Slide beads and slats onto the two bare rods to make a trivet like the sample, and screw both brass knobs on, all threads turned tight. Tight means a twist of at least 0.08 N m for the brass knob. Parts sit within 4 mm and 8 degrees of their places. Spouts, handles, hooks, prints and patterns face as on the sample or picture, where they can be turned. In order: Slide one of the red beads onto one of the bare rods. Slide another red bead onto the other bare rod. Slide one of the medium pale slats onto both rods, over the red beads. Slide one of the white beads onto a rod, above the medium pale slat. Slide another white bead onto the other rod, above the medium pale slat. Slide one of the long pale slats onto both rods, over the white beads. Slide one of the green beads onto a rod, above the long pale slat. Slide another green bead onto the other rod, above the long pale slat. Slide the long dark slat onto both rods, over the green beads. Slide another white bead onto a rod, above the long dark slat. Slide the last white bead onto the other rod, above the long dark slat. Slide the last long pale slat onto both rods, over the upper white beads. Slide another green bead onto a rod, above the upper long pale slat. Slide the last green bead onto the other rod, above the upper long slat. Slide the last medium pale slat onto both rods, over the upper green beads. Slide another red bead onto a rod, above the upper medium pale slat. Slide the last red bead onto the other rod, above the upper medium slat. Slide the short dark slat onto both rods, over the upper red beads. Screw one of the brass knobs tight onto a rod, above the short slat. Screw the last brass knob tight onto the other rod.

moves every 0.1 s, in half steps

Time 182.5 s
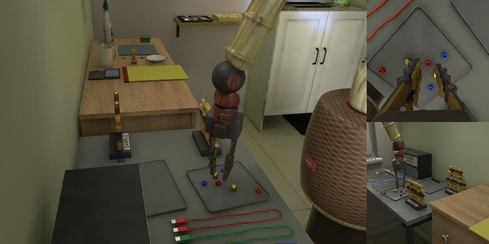C528 R533635439500600500407500536026e584476453

hold
R501496504
hold
hold
hold
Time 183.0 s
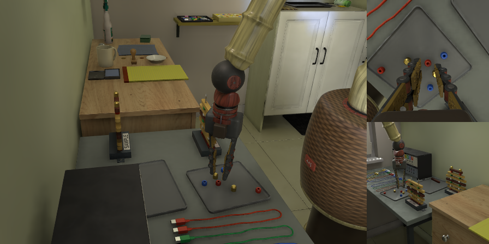C528 R533635440500600500407500536026e584476453

R501502502
R500506503
R501514504
R501520504
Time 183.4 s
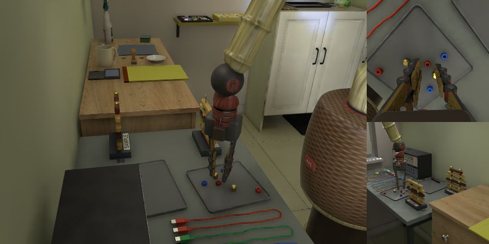C528 R533638440500600500407500536026e583477453

R503526503
R501526502
R503518500
R501508502
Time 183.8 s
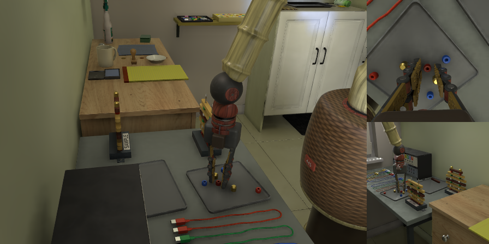C528 R533643440500600500407500536026e580481452

hold
hold
R501498502498500501474
R501498502
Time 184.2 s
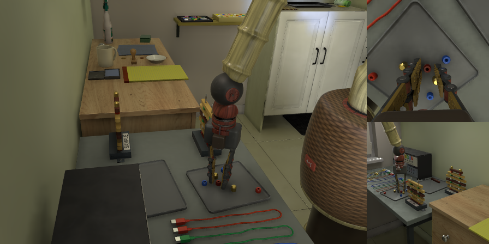C528 R533643440500600500407500536026e580481452

R501496502500500500500
R501496502
hold
hold
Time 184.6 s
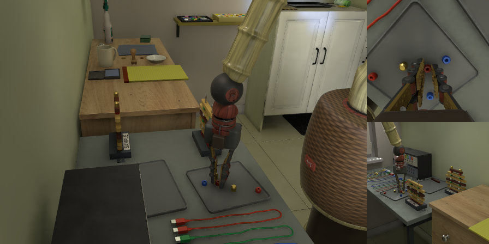C528 R533643440500600500407500536014e580481452

hold
hold
hold
hold
